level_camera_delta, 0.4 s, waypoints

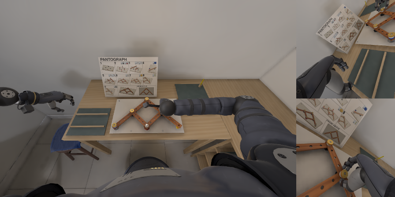R 90 570 335, 1 100 -1, 15 1 99, 30, tips 14 24 124, 23 69 125, 6 70 125, -10 40 65, -21 39 58. L -475 489 311, 0 100 0, -56 0 -83, 41, tips 15 -19 124, 24 -75 125, 6 -75 125, -10 -40 65, -21 -39 59. Base. Head -9 53. Camera 640, 0 80 61, 100 0 0

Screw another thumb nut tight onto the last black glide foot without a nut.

R502499500500404501501t500500500i500500500m500500500r500500501l500500501 L500500500500500500501t500500500i500500500m500500500r500500500l500499499 B500500500
